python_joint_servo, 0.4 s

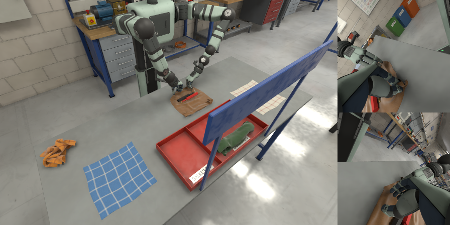R joints 108 4 16 106 -19 -14 -105, 356 -37 34, 0 -1 -100, -35 94 0, 32, tips 13 17 105, 18 62 105, 3 61 105, -11 62 102. L joints 95 37 37 116 8 0 -117, 342 96 13, 1 0 -100, 2 100 0, 0, tips 13 -32 105, 18 -43 106, 7 -43 106, -11 -38 102. Torso joints 837. Base. Camera 1082 -582 770, -58 39 -72, 57 82 -1
right.servo_j([1.880, 0.070, 0.272, 1.846, -0.336, -0.249, -1.833])
right.gripper.move(0.032)
right.move_thumb(0.013, 0.017, 0.105)
right.move_index(0.018, 0.062, 0.105)
right.move_middle(0.003, 0.061, 0.105)
right.move_ring(-0.011, 0.062, 0.102)
left.servo_j([1.656, 0.652, 0.642, 2.017, 0.132, 0.009, -2.044])
left.gripper.move(0.000)
left.move_thumb(0.013, -0.032, 0.105)
left.move_index(0.018, -0.043, 0.106)
left.move_middle(0.007, -0.043, 0.106)
left.move_ring(-0.011, -0.038, 0.102)
torso.move(0.837)
base.move(0.000, 0.000, 0.000)

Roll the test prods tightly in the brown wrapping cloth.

right.servo_j([1.852, 0.041, 0.264, 1.785, -0.342, -0.300, -1.872])
right.gripper.move(0.036)
right.move_thumb(0.013, 0.015, 0.105)
right.move_index(0.018, 0.064, 0.105)
right.move_middle(0.003, 0.063, 0.105)
right.move_ring(-0.011, 0.064, 0.102)
left.servo_j([1.655, 0.638, 0.651, 2.018, 0.140, 0.014, -2.015])
left.move_thumb(0.016, -0.064, 0.089)
left.move_index(0.015, -0.024, 0.097)
left.move_middle(0.005, -0.033, 0.100)
